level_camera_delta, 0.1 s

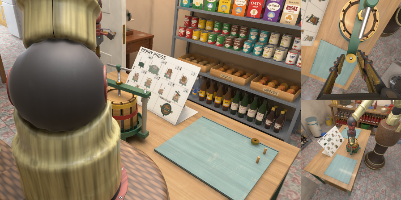R -218 413 986, 0 100 0, -25 0 -97, 41. Base. Camera 678, 2 48 88, 100 -4 0

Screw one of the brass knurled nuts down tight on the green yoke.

R499500500500449500481 B500500500
